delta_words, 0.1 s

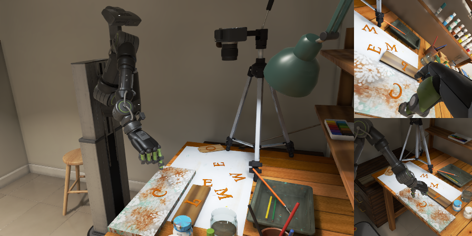R -108 422 852, -1 100 0, 78 1 -63, 48, tips 16 7 112, 17 93 110, 6 50 71, -12 46 64, -26 44 58. Camera 1310, -1 29 96, 100 5 0

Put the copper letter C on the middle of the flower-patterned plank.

done
